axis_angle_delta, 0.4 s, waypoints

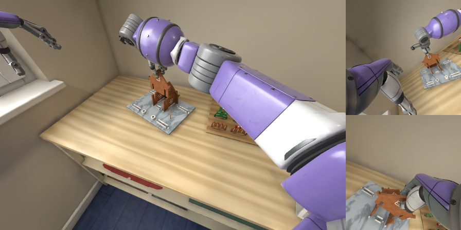R 699 -211 218, 0 0 -100, 44 -90 0, 3, tips 15 37 124, 23 55 125, 7 55 125, -10 42 56. L 650 151 374, 17 -20 -97, -63 74 -26, 96, tips 15 12 123, 21 -106 124, 4 -106 125, -13 -107 122. Base. Camera 161 -34 513, 64 -30 -71, -43 -91 0

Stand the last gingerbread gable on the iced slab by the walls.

right position: 0.1 0.3 -1.7; rotation: -0.19 -0.96 0.20 0.3; gripper: 0.0; thumb: 0.1 1.4 -0.5; index: -0.1 -0.7 -0.2; middle: -0.1 -0.6 -0.3; ring: 0.0 0.0 0.0
left position: 0.0 -0.1 0.0
base: 0.0 0.0 0.0
